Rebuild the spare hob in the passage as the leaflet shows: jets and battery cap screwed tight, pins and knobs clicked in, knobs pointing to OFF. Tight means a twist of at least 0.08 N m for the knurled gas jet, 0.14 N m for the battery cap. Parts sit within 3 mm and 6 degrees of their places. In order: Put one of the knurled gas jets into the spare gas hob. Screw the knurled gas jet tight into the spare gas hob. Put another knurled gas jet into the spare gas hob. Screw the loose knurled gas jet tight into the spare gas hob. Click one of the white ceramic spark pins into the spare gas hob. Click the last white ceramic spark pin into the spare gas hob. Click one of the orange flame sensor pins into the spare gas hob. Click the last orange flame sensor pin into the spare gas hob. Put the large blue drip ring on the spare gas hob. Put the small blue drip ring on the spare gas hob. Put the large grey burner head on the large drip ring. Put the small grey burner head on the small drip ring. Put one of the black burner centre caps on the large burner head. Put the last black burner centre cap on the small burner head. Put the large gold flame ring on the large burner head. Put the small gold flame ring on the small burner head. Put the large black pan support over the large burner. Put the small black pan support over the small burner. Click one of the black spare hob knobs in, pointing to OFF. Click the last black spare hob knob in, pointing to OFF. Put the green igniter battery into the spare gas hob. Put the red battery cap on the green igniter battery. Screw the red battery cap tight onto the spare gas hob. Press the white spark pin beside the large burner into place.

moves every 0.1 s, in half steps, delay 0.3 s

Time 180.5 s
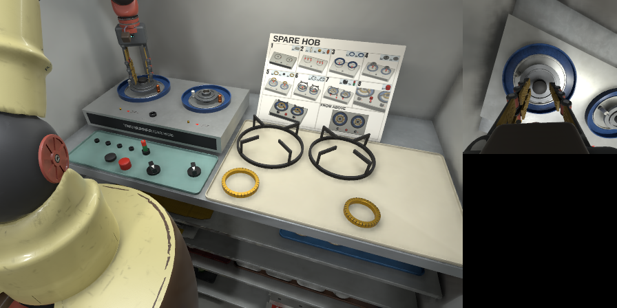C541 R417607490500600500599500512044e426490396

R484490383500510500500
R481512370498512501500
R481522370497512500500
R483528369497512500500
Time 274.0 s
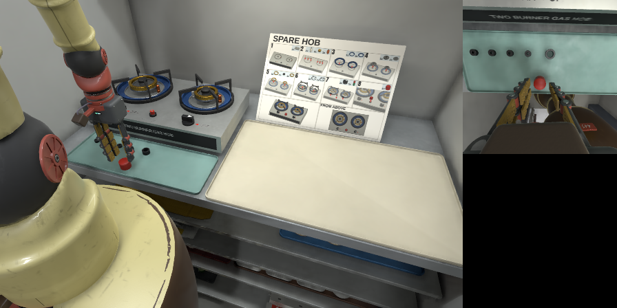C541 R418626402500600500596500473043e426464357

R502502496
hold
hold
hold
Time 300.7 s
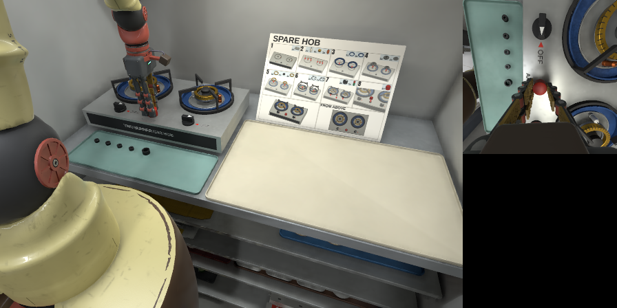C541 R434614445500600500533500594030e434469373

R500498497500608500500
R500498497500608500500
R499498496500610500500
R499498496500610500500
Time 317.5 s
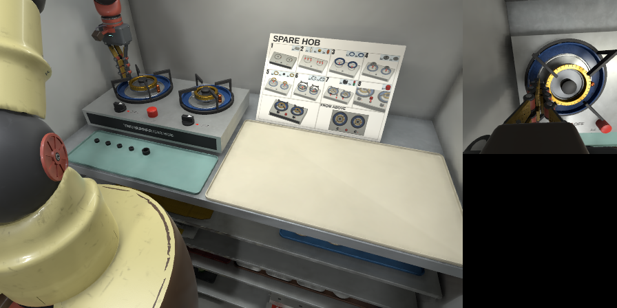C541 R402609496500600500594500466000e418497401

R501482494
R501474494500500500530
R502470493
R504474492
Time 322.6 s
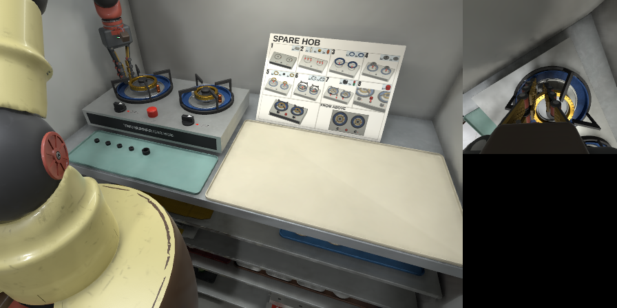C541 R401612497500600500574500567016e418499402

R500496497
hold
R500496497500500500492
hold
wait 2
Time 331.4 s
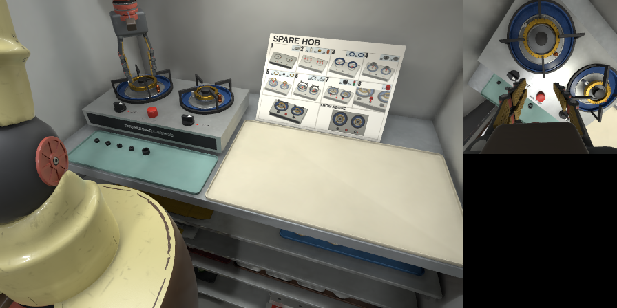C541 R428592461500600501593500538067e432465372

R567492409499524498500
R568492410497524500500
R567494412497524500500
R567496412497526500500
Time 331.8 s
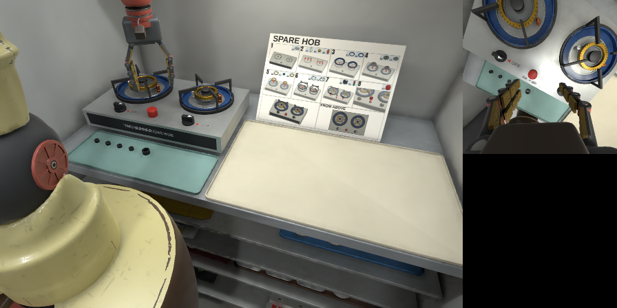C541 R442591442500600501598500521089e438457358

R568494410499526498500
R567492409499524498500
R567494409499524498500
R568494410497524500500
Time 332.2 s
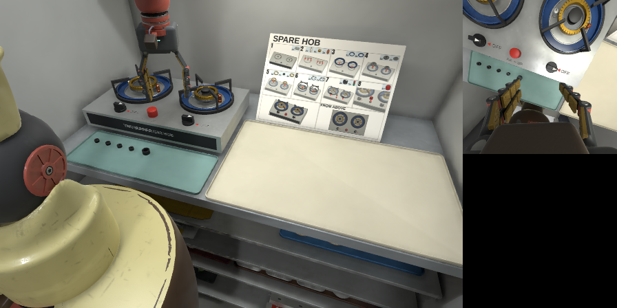C541 R456590423499600501600501503089e442452345

R567494412497524500500
R566494414499524498500
R558494423499520498500
R548494437498516497500
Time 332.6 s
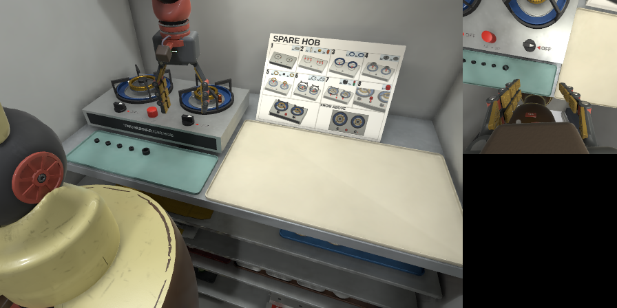C541 R472589402499600501598501483089e445448330

R533496456498512497500
R520498473497508500500
R511496487497504500500
hold
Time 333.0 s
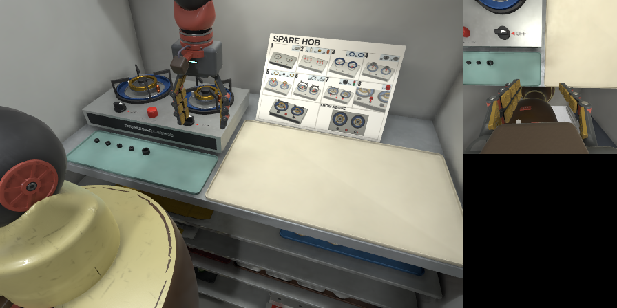C541 R484589387500600501595501469089e445446323

hold
hold
hold
hold
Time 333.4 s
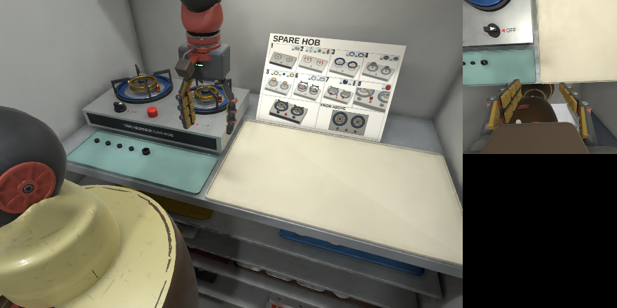C541 R485589385499600500594501466089e446446322

R499498498
R498498501
hold
hold
R500498497
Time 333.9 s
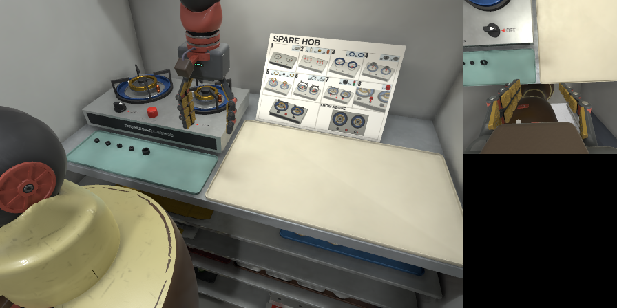C541 R485589385500600500594500467089e446446323

hold
hold
hold
hold
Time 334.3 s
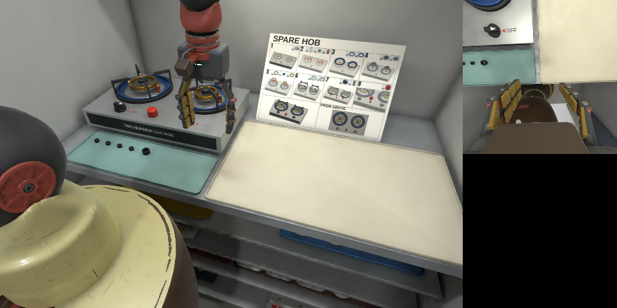C541 R485589385500600500594500467089e446446323

hold
hold
hold
hold
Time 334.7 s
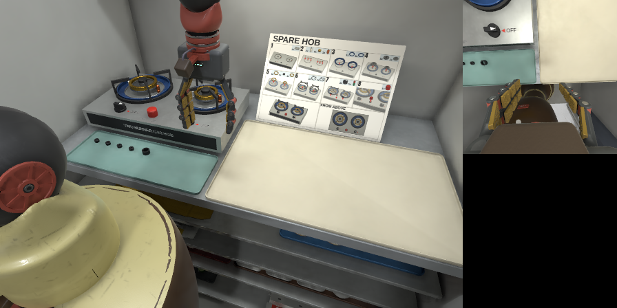C541 R485589385500600500594500466089e446446323

hold
hold
hold
hold
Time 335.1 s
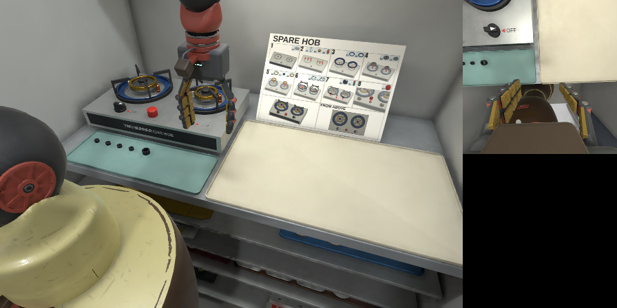C541 R485589385500600500594500466089e446446323

done
